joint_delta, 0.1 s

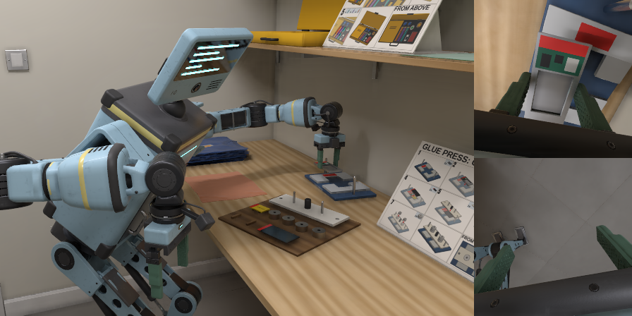R joints 75 105 -32 117 -76 93 -161, 354 -507 143, 0 0 -100, 0 -100 0, 110. L joints 124 62 -83 75 -91 97 -41, 566 490 92, -1 -2 -100, 81 59 -1, 58. Torso joints 303. Base. Camera 698 -1227 613, -27 92 -28, 96 28 0

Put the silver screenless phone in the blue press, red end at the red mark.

R500501499500500500500500 L489475499409482480414490
